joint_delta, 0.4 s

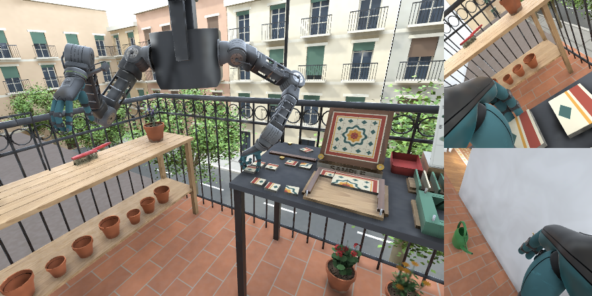R joints 33 26 -14 116 25 -104 23, 556 -244 375, 0 0 -100, 100 0 0, 96, tips 15 -12 123, 21 106 124, 4 106 125, -13 107 122. L joints -31 61 -15 112 84 -65 -105, 191 306 22, 0 0 -100, 44 90 0, 49, tips 15 -14 125, 24 -78 125, 6 -78 125, -10 -40 60. Torso joints 488. Base. Camera 1209 273 533, -93 -10 -36, -8 99 -6

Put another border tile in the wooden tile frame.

L351560679517614555530485t501485498i499507499m500507499r500499496
